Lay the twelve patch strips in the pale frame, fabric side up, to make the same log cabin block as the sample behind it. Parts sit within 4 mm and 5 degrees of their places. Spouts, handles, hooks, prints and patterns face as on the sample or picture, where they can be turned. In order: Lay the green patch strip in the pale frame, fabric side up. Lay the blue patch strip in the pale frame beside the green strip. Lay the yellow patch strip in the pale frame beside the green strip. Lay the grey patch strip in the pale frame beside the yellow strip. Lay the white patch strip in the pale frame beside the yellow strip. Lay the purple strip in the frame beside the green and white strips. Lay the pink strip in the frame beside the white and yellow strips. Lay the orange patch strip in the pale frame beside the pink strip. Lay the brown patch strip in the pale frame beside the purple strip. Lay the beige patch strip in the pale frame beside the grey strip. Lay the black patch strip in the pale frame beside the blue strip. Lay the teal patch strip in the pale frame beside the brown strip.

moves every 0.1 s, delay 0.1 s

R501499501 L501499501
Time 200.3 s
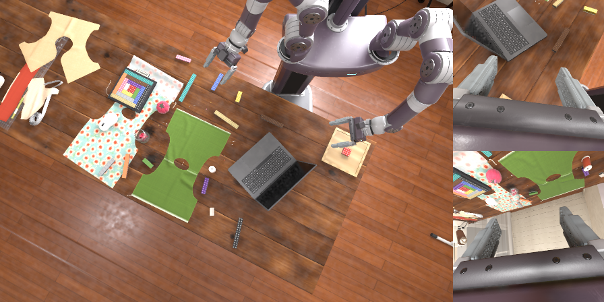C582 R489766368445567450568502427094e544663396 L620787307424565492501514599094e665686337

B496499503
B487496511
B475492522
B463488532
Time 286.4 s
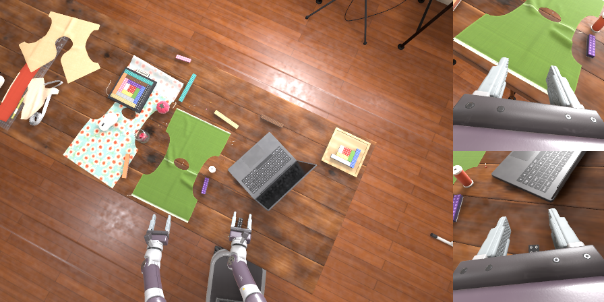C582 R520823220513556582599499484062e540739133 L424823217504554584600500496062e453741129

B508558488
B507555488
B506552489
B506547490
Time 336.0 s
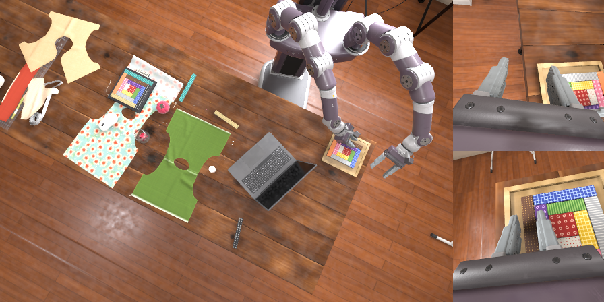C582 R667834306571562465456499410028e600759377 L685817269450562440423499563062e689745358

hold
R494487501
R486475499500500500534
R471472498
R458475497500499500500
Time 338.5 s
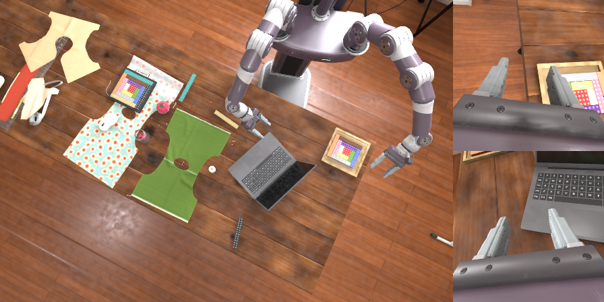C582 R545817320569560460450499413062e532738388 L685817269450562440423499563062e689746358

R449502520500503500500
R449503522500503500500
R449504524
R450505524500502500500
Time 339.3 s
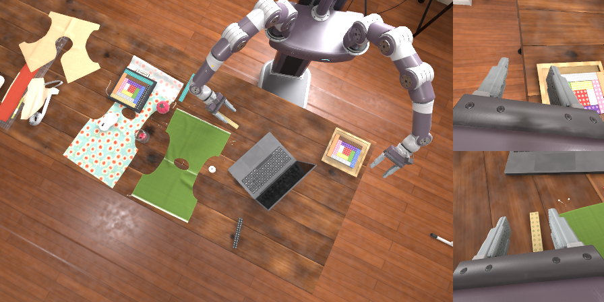C582 R503822340566560454444499417062e509748400 L685817269450562440423499563062e689746358

R473511517500501500500 L500499501
R483509511
R492505506
hold
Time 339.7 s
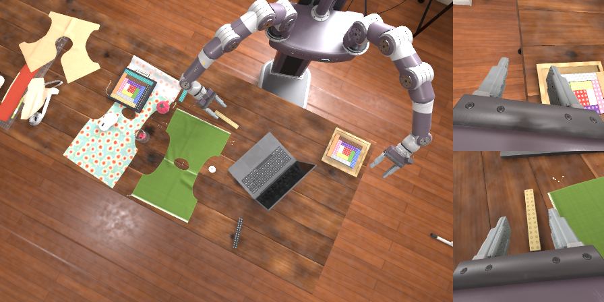C582 R494826345566559454443499418062e504754403 L685817269450562440423499563062e689746358

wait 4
R501499501
hold
hold
hold
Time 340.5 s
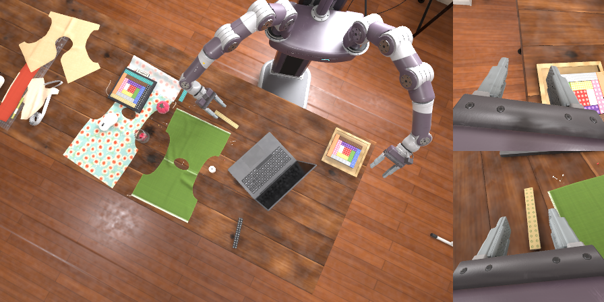C582 R495826345566560454443499418062e504753403 L685817269450562440423499563062e689746358

R507507495500501500473
R514516490
R519522488
R518522488
R514517491
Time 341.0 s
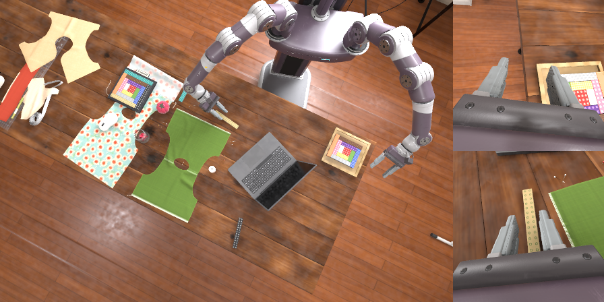C582 R500832341565560453442499418035e506756400 L685817269450562440423499563062e689746358

R510511495
R505505498
hold
R500499501
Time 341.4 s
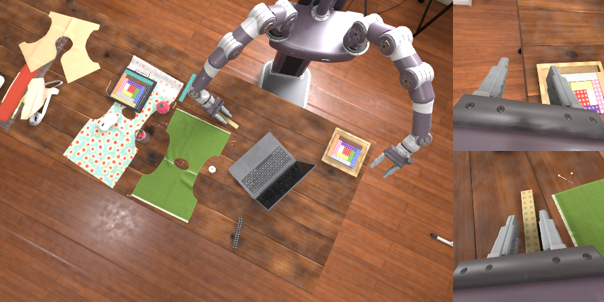C582 R504838338565560453442499418035e508760397 L685817269450562440423499563062e689746358

R500499501500500501465
hold
R501499501500500500500
hold
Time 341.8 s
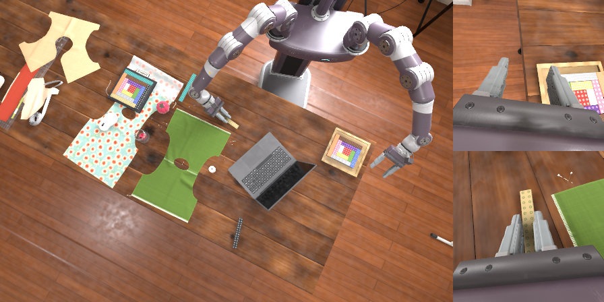C582 R504838338565560453442499418020e508759397 L685817269450562440423499563062e689746358

R500499501
hold
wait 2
R499485499500501500500 L486502506499503500500
R495472494500504500500 L470505512499506500500
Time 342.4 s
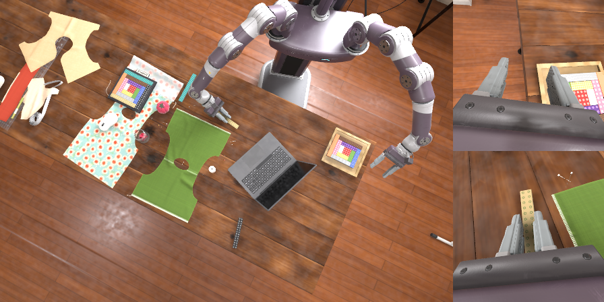C582 R504836338565560453441499419020e508758397 L683818270449562440424500565062e688745358

R487470485500510500500 L457507517500508500500
R480476476500515500500 L450509520500509500500
R476484471500518500500 L446510520500510500500
R475490469500519500500 L446510520501511500500
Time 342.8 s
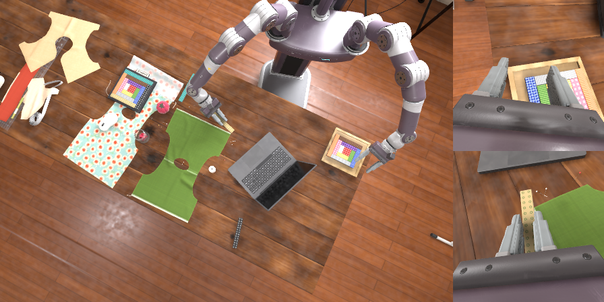C582 R497826330556560443429499429020e509752398 L665821277443562446431500572062e682742359

R475496469499519500500 L450509519501511500500
R476500470499519500500 L456507518500510501500
R478502473500518501500 L466504514500507501500
R480504476500516501500 L478502509500505500500
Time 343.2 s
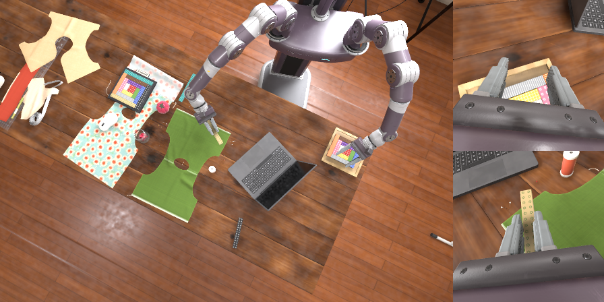C582 R485825315537560429411500454020e509755394 L643826285436562455443500582062e671740358

R485505482499512501500 L489501505
R490505488499509501500
R496504495
hold
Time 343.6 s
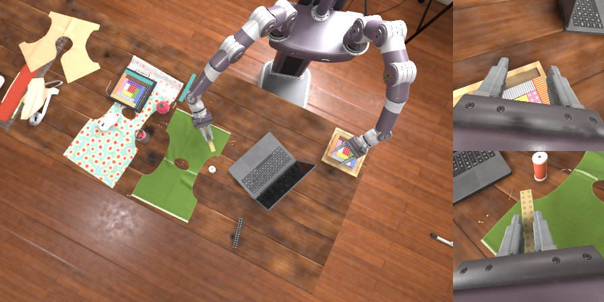C582 R480827309527559424406499466020e509758393 L640826286435562457445500583062e670740358

hold
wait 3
L502500501
hold
hold
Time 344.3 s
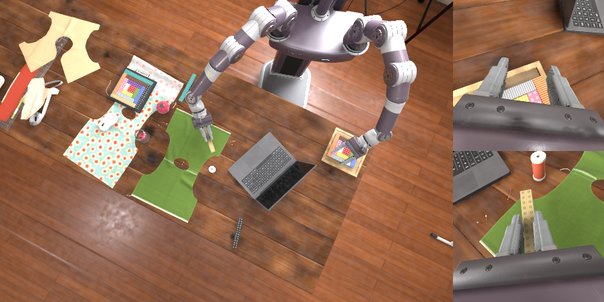C582 R480827309527559424406499466020e510758393 L640826286435562457445500583062e670741358

hold
B500501499
B500504497
B500510493
B500516488
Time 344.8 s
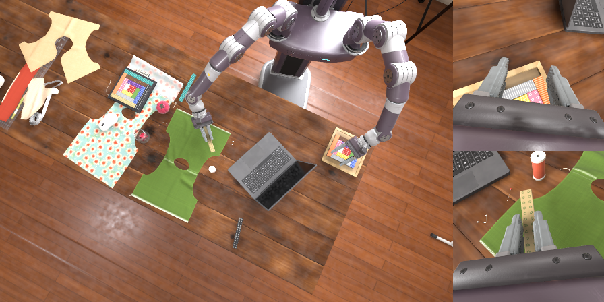C582 R480828310526559424406499467020e511758393 L640826286435563457445500584062e671741357

B500522484
B500526481
B500531477
B500536473
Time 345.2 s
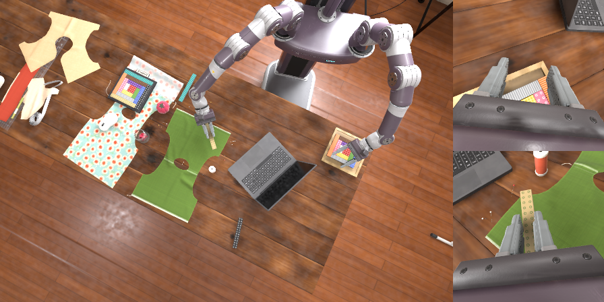C582 R483827315522559423404499472020e519758397 L642826282432562461450500586062e677741352

B501541469
B501545466
B501549464
R501499500 B501554461
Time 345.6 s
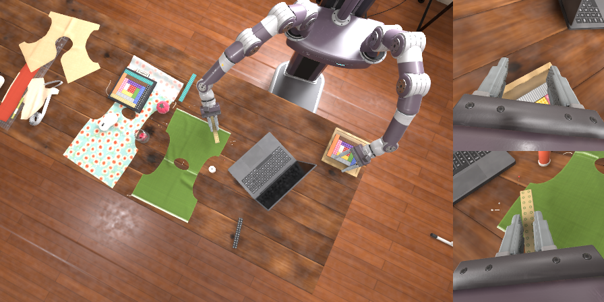C582 R489828325515559421402499481020e533758403 L643826277429562468458500591062e686741342

B502557458
B502561454
B502563453
L501499500 B502566451
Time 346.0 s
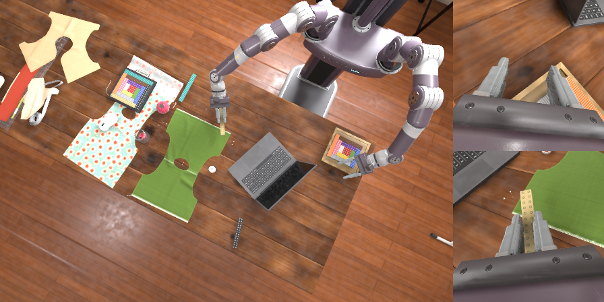C582 R499828336504559420400499494020e553758408 L646826268425563477471500596062e696741327

B502568450
B502570447
B503571446
B503573446
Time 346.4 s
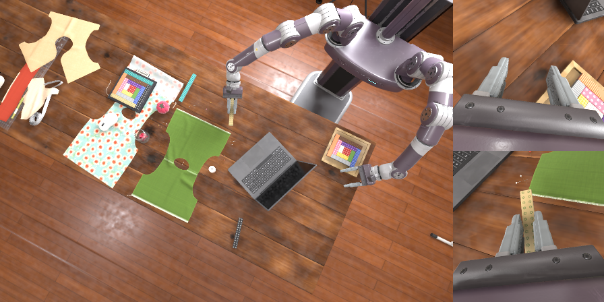C582 R512827348491559420401499510020e578758411 L647826258423562489486500599062e706741308

B503573446
B503574445
B503574445
B502573446
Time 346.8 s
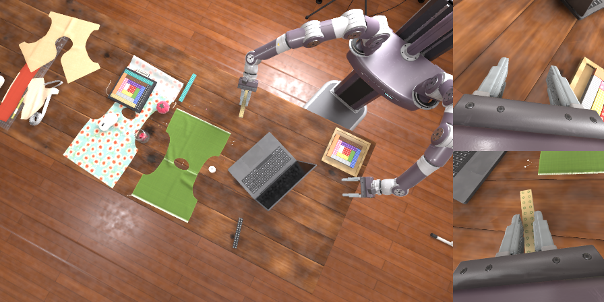C582 R528827358478559423404499526020e603758409 L646826247422562502503500600062e712741287

B502573445
B503571447
B503572447
B502568450
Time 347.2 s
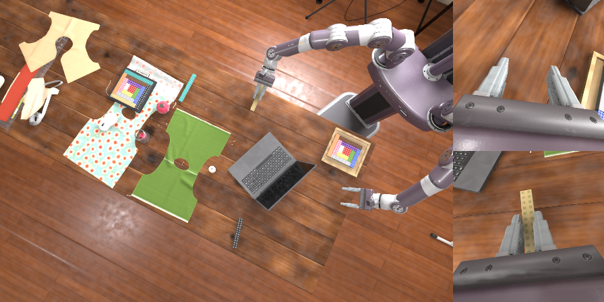C582 R546828366466559427409499542020e628758404 L643826237423562515519500598062e716741265

B502565451
B502563452
B502560455
B502557458
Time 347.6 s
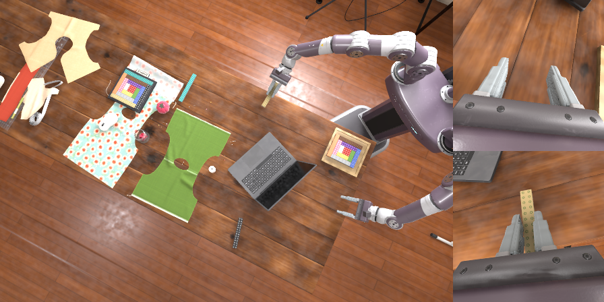C582 R562827370455559433416499555020e648758396 L640826228426562526533500594062e715741246

B501553461
B501549463
B501545466
B501541470
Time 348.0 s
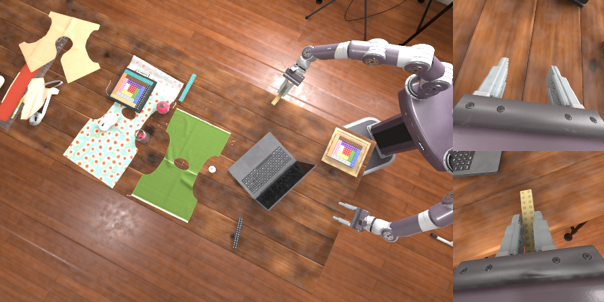C582 R574827371449559438423499563020e660758389 L636826222430562534543500590062e714741234

B500536474
B500531477
B500525481
B500521484
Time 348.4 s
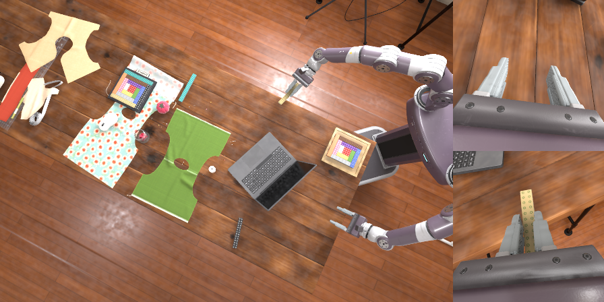C582 R584827371443559443429499570020e673758381 L633826217433562540551500586062e711741221

B500516488
B500510492
R501499501 B500505496
B500503498
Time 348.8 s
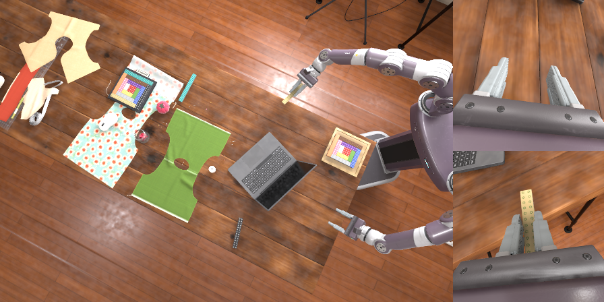C582 R588827371441560445431499572020e676758378 L632826215434562542554500584062e710741218

B501505497
B502509494
B502514491
B502519488
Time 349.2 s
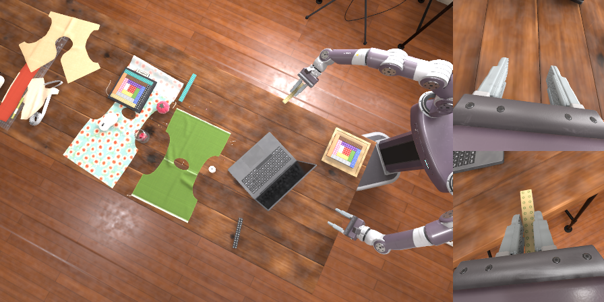C582 R589828372441559445432499573020e677758377 L631826216435563543555500584062e709741216

B503523485
B504527482
B505531479
B506536476
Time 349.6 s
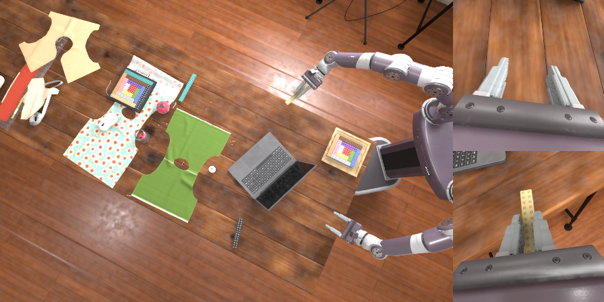C582 R594828369438559449436499576020e683758369 L627826211437562546559500581062e705741207

B507540474
B507544471
B507547469
B508550467
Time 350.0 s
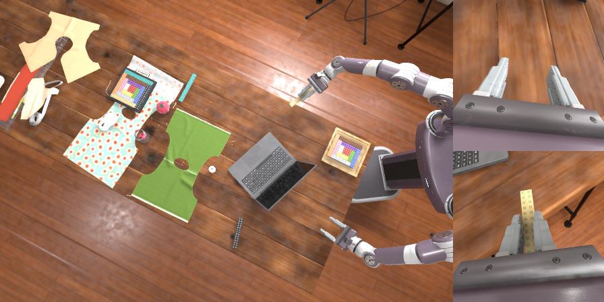C582 R601828365434559454442499582020e690758358 L621826205441562551566500576062e698741194

B509554464
B510557462
B510560460
B511562459
